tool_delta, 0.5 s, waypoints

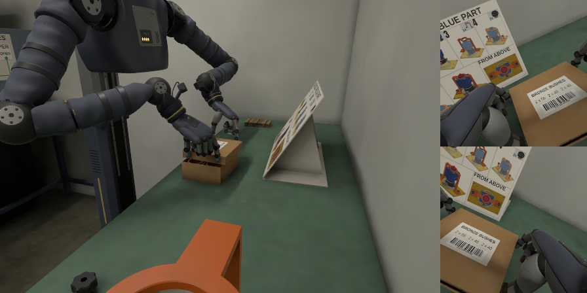R -53 292 738, 5 97 23, 93 4 -36, 49, tips 13 4 124, 14 93 126, 6 43 72, -10 41 64, -21 39 58. L 12 299 912, -15 95 -28, -94 -4 35, 50, tips 13 -2 125, 14 -91 126, 6 -43 73, -10 -40 64, -22 -39 59. Base. Camera 385, 0 34 94, 100 1 0

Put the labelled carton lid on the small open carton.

R500492506500501500501t503499500i501500500m500500500r500500500l500500500 L500507506500500500501t503500500i501500500m500500501r500500500l501499501 B500500500
